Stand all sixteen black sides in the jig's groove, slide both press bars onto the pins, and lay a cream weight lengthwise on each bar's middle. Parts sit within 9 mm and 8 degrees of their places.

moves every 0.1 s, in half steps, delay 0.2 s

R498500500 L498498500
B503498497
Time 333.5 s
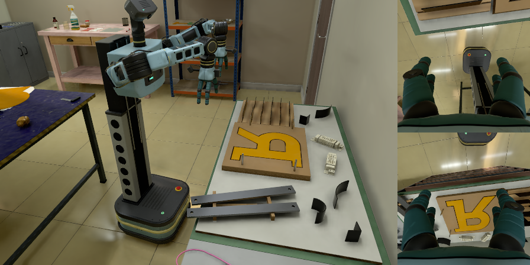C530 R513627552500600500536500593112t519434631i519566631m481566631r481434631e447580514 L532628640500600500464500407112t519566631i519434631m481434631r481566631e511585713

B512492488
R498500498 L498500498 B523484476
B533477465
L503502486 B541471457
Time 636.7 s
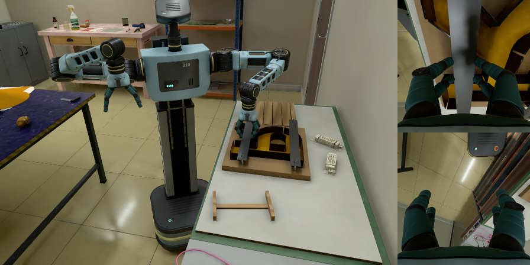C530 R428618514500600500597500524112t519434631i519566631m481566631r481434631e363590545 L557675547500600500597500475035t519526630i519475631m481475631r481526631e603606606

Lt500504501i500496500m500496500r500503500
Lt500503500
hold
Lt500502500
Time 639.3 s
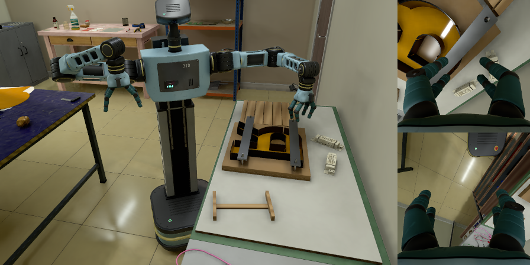C530 R428618514500600500597500524112t519434631i519566631m481566631r481434631e363591545 L625656552499600500586501552054t519535631i519465631m481465631r481535631e601608625

L598500510500466496500
L572498509500476496500
L548498506500484496500
L530498505500490498500
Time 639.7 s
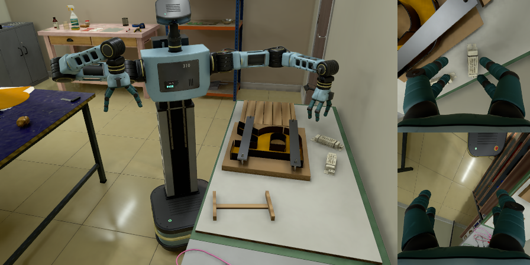C530 R428618514500600500597500524112t519434631i519566631m481566631r481434631e363591545 L642656554499600500573501568054t519535631i519465631m481465631r481535631e602606619

L514500503500494498500
L506500502
hold
hold
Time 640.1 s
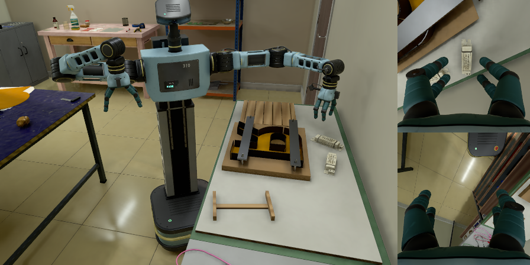C530 R428618514500600500597500524112t519434631i519566631m481566631r481434631e363591545 L646656554499600500570500571054t519535631i519465631m481465631r481535631e602606617

hold
L502504500
L506514498
L514532493
L523548487
L531570481
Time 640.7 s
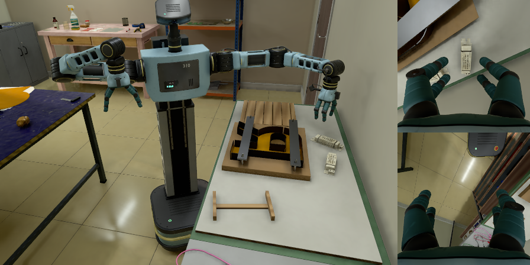C530 R428618514500600500597500524112t519434631i519566631m481566631r481434631e363591545 L647658554500600500570500571054t519535631i519465631m481465631r481535631e602606616

L537588480500498498500e501504440
L533600481e501510436
L525600485e499516440
L514588493e498516454
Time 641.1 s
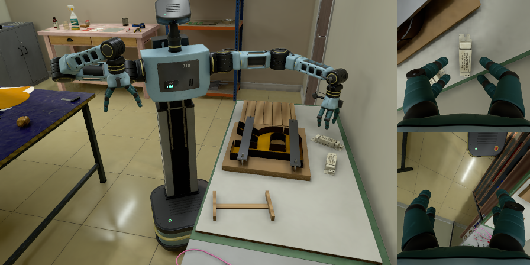C530 R428618514500600500597500524112t519434631i519566631m481566631r481434631e363590545 L652670551499600501570500572054t519535631i519465631m481465631r481535631e603607607

L506570496t500495500i500505500m500505500r500495500e495518468
L502550500
L500534502t500495500i500505500m500505500r500495500
L498518502t500494500i500505500m500505500r500495500
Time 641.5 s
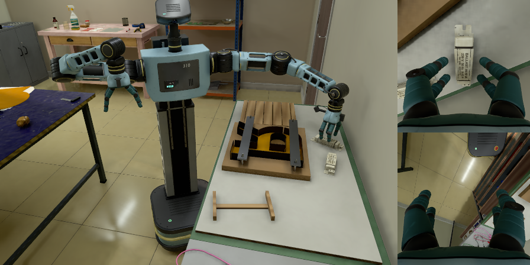C530 R428618514500600500597500524112t519434631i519566631m481566631r481434631e363591545 L655684549500600501569500572050t519533632i519467631m481467631r481533631e602609601

Lt500494500i500505500m500505500r500495500
Lt500494500i500505500m500505500r500495500
Lt500494500i500505500m500505500r500495500
Lt500494500i500505500m500505500r500495500
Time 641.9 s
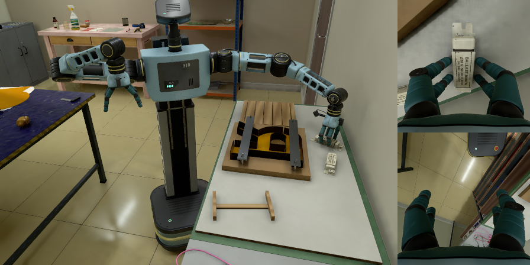C530 R428618514500600500597500524112t519434631i519566631m481566631r481434631e363591545 L655687549500600500570500572038t519526632i519472631m481472631r481528631e602610600

Lt500499499i500501500m500499500r500495500
Lt500493498i500510498m500509498r500492498
Lt500481493i500529489m500528490r500474490
Lt500471486i500543477m500543477r500460478
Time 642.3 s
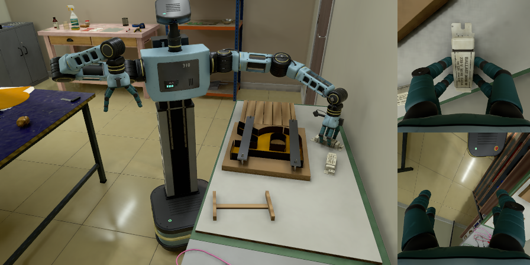C530 R428618514500600500597500524112t519434631i519566631m481566631r481434631e363591545 L655687549500600500570500572034t519524632i519473632m481473631r481524631e602610600

Lt500468484i500546472m500545473r500457474
hold
hold
L498488500
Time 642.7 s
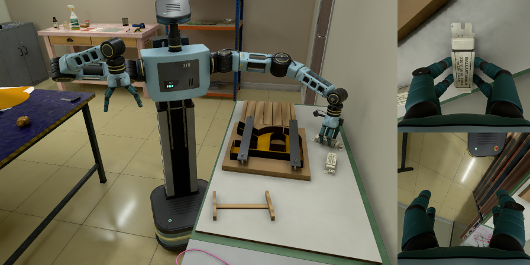C530 R428618514500600500597500524112t519434631i519566631m481566631r481434631e363591545 L655688550500600500570500572030t519522631i519476631m481476631r481522631e602610600

L498478500
L498462500
L496448502
L496426502
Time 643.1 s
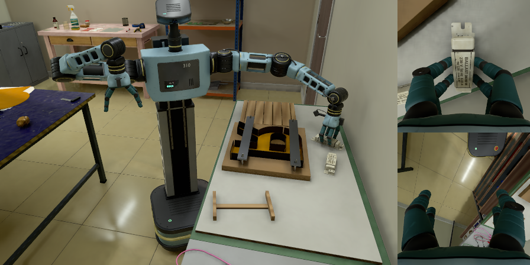C530 R428618514500600500597500524112t519434631i519566631m481566631r481434631e363591545 L655686549500600501570499572030t519522631i519476631m481476631r481522631e602610601

L496408504
L492398502
L482398501500504500500
L456412500500512500500
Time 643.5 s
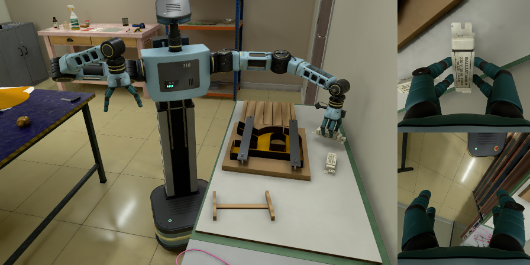C530 R428618514500600500597500524112t519434631i519566631m481566631r481434631e363591545 L655673549500600500570500572030t519522631i519476631m481476631r481522631e603606604

L428430499500522500500
L404452500500530500500
L388470499500534500500
L380484499500536502500
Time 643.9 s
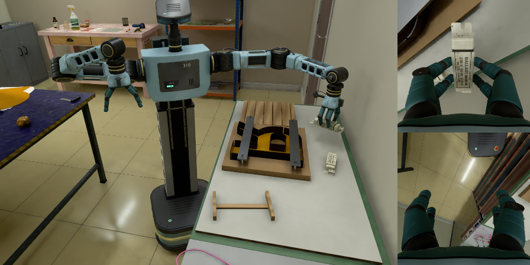C530 R428618514500600500597500524112t519434631i519566631m481566631r481434631e363591545 L646662549501600500576499565030t519522631i519476631m481476631r481522631e603605612

L378492499500536502500
L378494499500536502500
L376496498500538502500
L376496500500538502500
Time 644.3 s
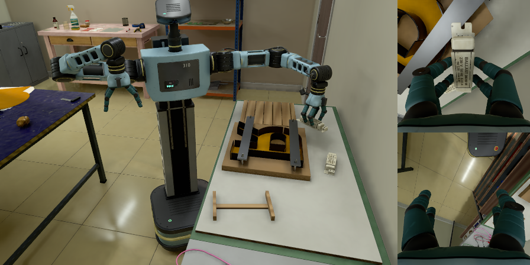C530 R428618514500600500597500524112t519434631i519566631m481566631r481434631e363591545 L628660548501600500587499549030t519522631i519476631m481476631r481522631e602607621

L376496500500538502500
L376496500500538502500
L376496498500538502500
L376496498500538502500
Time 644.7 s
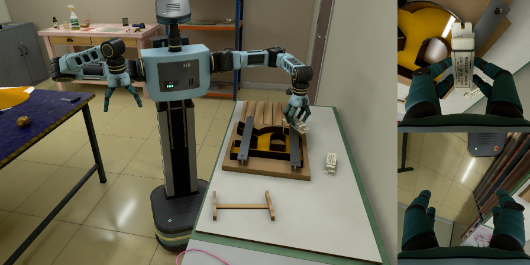C530 R428618514500600500597500524112t519434631i519566631m481566631r481434631e363591545 L608660548501600500596499530030t519522631i519476631m481476631r481522631e601608624

L378496499500538502500
L378496499500538502500
L376498500502536502500
L376498500502536502500
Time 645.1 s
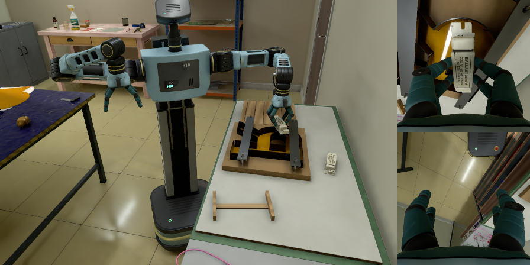C530 R428618514500600500597500524112t519434631i519566631m481566631r481434631e363591545 L589660547501600500600499509030t519522631i519476631m481476631r481522631e602607623

L376498500502536502500t499470485r500458474
Re500502500 L382502499500536502500e505484444
L392506501500534502500e503482442
L414512500500528502500e500480448
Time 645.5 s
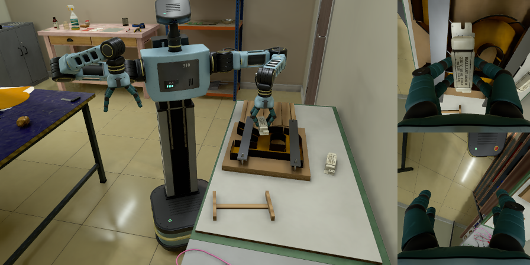C530 R428618514500600500597500524112t519434631i519566631m481566631r481434631e363591545 L570660547501600500599499489030t519522631i519476631m481476631r481522631e603606616

L436520503500520502500e500486460
L462526502500512502500e499496472
L480528503
L492522504
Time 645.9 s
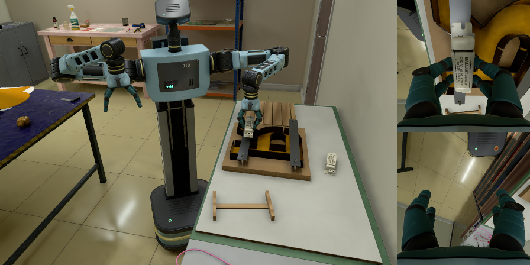C530 R428618514500600500597500524112t519434631i519566631m481566631r481434631e363591545 L558663546501600500597499477030t518522631i519476631m481476631r481522631e603603608

L496514502
L498506502
hold
hold
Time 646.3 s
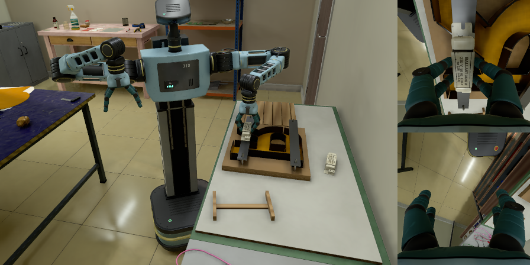C530 R428618514500600500597500524112t519434631i519566631m481566631r481434631e363591545 L558667546500600500597500476030t518522631i519476631m481476631r481522631e603604608

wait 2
L500500502
L502504502
L502508502500502500500
L502510502
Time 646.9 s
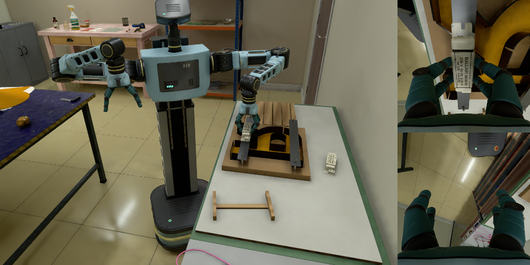C530 R428618514500600500597500524112t519434631i519566631m481566631r481434631e363591545 L558668546500600500597500476030t518522631i519476631m481476631r481522631e603604608

L500508502
hold
hold
hold
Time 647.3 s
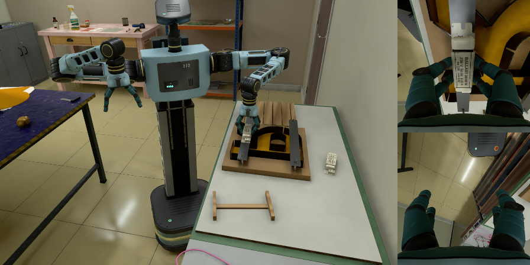C530 R428618514500600500597500524112t519434631i519566631m481566631r481434631e363591545 L558670546500600500597500475030t518522631i519476631m481476631r481522631e603605608

Lt500472487i500543474m500543475r500459476
L500500502t500486495i500523491m500523491r500478491
Lt500501500i500499500m500499500r500501500
Lt500502500i500498500m500498500r500502500
Lt500504500i500496500m500496500r500504500
Lt500508500i500492500m500492500r500508500
Lt500509500m500492500r500508500
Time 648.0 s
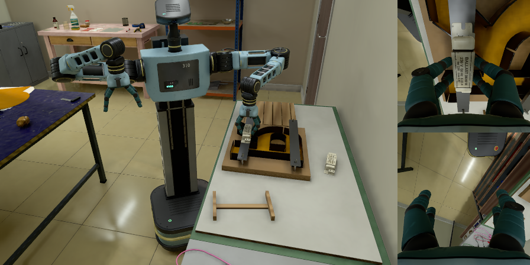C530 R428618514500600500597500524112t519434631i519566631m481566631r481434631e363591545 L558670546500600500597500475035t519524631i519473631m481474631r481525631e603605608

Lt500506500i500496500m500496500r500506500
Lt500502500i500499500r500502500
L498494502t500501500i500499500m500499500r500502500
L498486502t500501500
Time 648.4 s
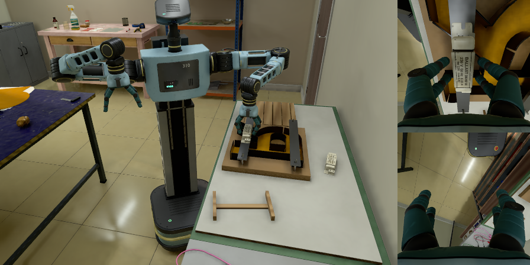C530 R428618514500600500597500524112t519434631i519566631m481566631r481434631e363591545 L558670546500600500597500475049t519533631i519467631m481467631r481532631e603605608

L500474502
L500462502
L500452502
L500442502
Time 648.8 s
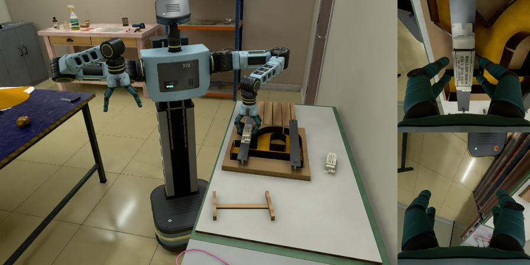C530 R428618514500600500597500524112t519434631i519566631m481566631r481434631e363591545 L558667546500600500597500475051t519533631i519467631m481466631r481533631e603604608

L500446502
L500456502
L500472502
L500484502
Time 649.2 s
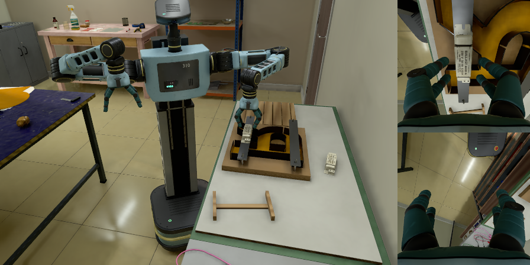C530 R428618514500600500597500524112t519434631i519566631m481566631r481434631e363591545 L558659546500600500597500475051t519534631i519466631m481466631r481533631e603603609

hold
hold
hold
hold
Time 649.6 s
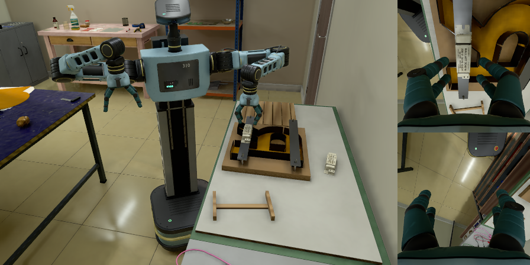C530 R428618514500600500597500524112t519434631i519566631m481566631r481434631e363591545 L558656546500600500597500475051t519534631i519466631m481466631r481533631e603603609

B504498500
B515491500
B528483499
B540477499
B547474499
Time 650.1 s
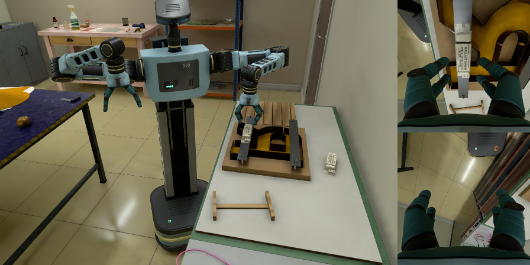C530 R427617512500600499597500524112t519434631i519566631m481566631r481434631e361591538 L557656544500600499597500475051t519534631i519467631m481466631r481533631e601603602

B548472499
B544474499
B536479499
B524487500
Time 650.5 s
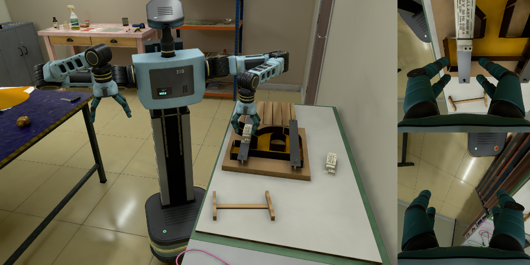C530 R420619487500600501597500524112t519434631i519566631m481566631r481434631e355591517 L550657519500600501597500474051t519534631i519466631m481466631r481533631e594603579

B510495500
hold
hold
hold
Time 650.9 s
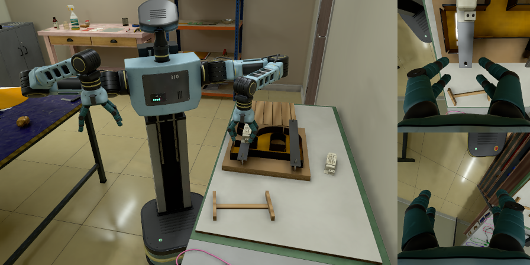C530 R417618478500600501597500524112t519434631i519566631m481566631r481434631e353591510 L547656509500600500597500474051t519534631i519466631m481466631r481533631e592603573

hold
hold
hold
hold
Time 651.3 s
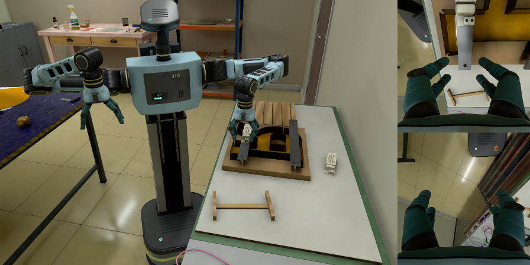C530 R417618479500600500597500524112t519434631i519566631m481566631r481434631e353591510 L548656510500600500597500474051t519534631i519466631m481466631r481533631e593603572

hold
L510500502t500502500i500498500m500498500r500502500
L520500501
L540500502500502500500m500499500
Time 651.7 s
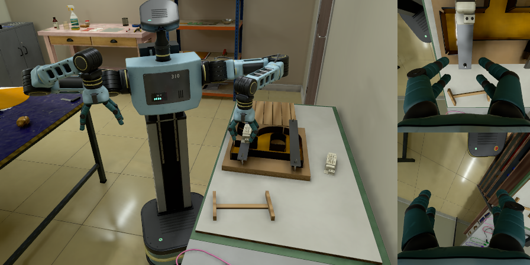C530 R417618479500600500597500524112t519434631i519566631m481566631r481434631e353591510 L548656511500600500597500474051t519534631i519466631m481466631r481533631e592603572

L562500505500504500500
L590498506500506500500
L612498507500508500500
L630500508500508498500
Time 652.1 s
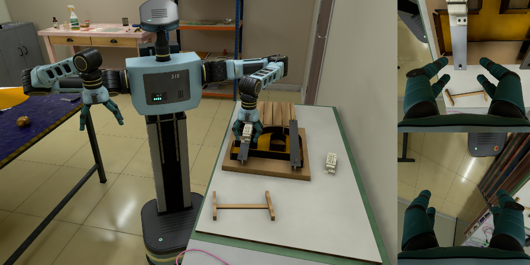C530 R417618479500600500597500524112t519434631i519566631m481566631r481434631e353591510 L555656510500600500596500473054t519535631i519465631m481465631r481535631e592605578

L640500508500508498500
L646500511500508498500
L650500509500508498500
L650500509500510498500
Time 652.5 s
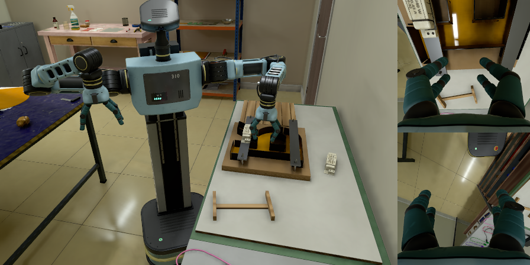C530 R417618479500600500597500524112t519434631i519566631m481566631r481434631e353591510 L575656511499600500595501469054t519535631i519465631m481465631r481535631e592607586

L650500509500510498500
L648498509498510498500
L648498509498508496500
L646498509498508496500
